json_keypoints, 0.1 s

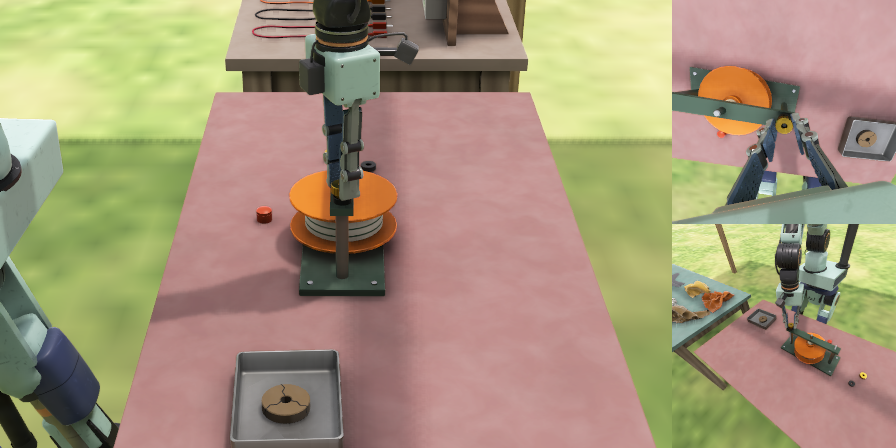R 476 145 163, 0 0 -100, 48 -88 0, 28. Base. Camera 570 -1074 805, -7 86 -50, 100 8 -1
{"arm": {"points": [475.8, 144.8, 283.4, 464.8, 165.6, 163.4, 487.7, 123.9, 163.5]}, "base": [0.0, 0.0, 0.000]}

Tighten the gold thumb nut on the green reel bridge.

{"arm": {"points": [475.8, 143.6, 283.4, 474.9, 154.6, 163.5, 475.4, 134.6, 163.3]}, "base": [-0.1, -0.1, 0.000]}
